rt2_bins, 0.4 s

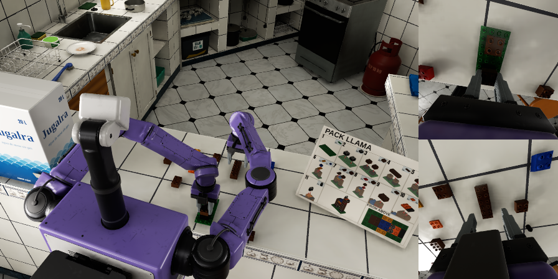R 657 -160 71, 0 0 -100, 7 -100 0, 58. L 393 -114 52, 0 0 -100, 8 -100 0, 30. Base. Camera -381 -397 1084, 72 25 -65, 34 -94 2

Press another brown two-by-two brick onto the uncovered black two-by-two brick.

0 128 128 128 128 128 128 97 128 128 119 128 128 128 255 128 128 128
